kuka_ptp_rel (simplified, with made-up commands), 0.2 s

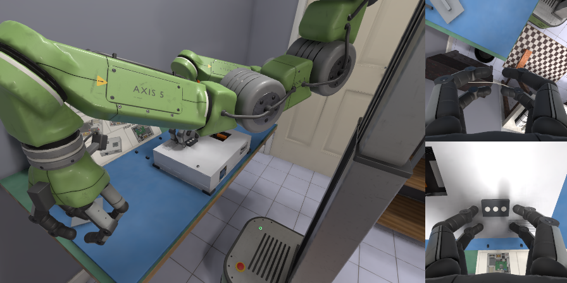R joints -46 20 21 60 136 125 92, 435 166 98, 1 0 -100, 0 100 0, 59, tips 18 -38 147, 18 37 147, -18 33 146, -18 -33 146. L joints 63 -4 65 49 55 -142 17, 288 601 186, 0 0 -100, -91 -41 0, 16, tips 18 16 130, 18 -16 131, -18 -16 131, -18 16 131. Torso joints 781. Base. Camera 16 686 506, 43 -73 -53, -84 -54 6

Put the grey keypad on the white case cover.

R: SET_middle({middle_x 0.0, middle_y 1.7, middle_z 0.3})
R: SET_ring({ring_x 0.0, ring_y -1.3, ring_z 0.0})
L: GRIP(15.7)
